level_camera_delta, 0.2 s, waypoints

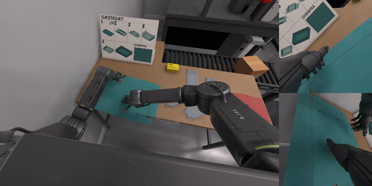R -51 658 294, 12 98 -19, -52 22 83, 24, tips 46 87 63, 21 117 86, 4 129 86, -13 110 93, -33 102 73. L -147 637 466, -1 100 -8, -22 -8 -97, 0, tips 54 -80 67, 19 -68 88, 4 -71 93, -11 -66 89, -27 -58 77. Base. Head 8 59. Camera 1474, 0 86 52, 100 0 0

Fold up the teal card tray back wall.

R497502471498500499501t500500500i500502497m500499500r497497502l500501499 L500500500t499499500i500500500m500500500r500499500l500500500
